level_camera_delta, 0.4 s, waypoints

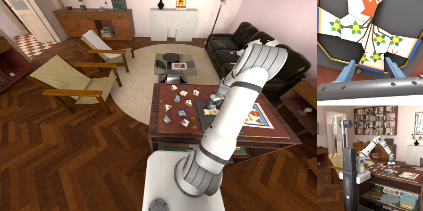R 435 663 527, 1 100 0, -95 1 -32, 72. Base. Head 3 52. Camera 1530, 0 78 62, 100 0 0

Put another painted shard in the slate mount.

R497468503500500500500 B500500500
